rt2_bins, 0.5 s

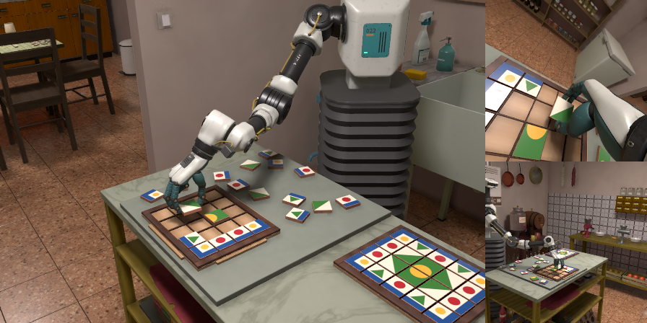R 575 -551 79, 0 0 -100, 52 -85 0, 46, tips 15 16 124, 24 77 126, 6 78 125, -10 43 56, -22 42 51. Base. Camera 1665 -304 751, -89 -8 -45, -7 100 -3

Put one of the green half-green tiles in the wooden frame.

0 166 168 118 128 128 150 172 128 128 128 128 128 128 128 128 128 128 128 128 128 128 128 128 128 128
